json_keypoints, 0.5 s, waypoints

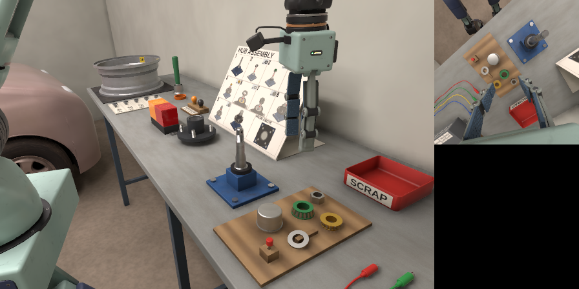R 544 60 185, -1 0 -100, 8 100 0, 64. Camera 301 -425 415, 16 89 -42, 98 -20 -6
{"arm": {"points": [545.1, 59.4, 305.4, 540.8, 17.9, 185.3, 547.9, 102.0, 185.6]}}

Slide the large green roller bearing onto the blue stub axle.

{"arm": {"points": [555.2, 43.8, 200.1, 546.6, 2.1, 80.2, 563.8, 84.7, 79.9]}}
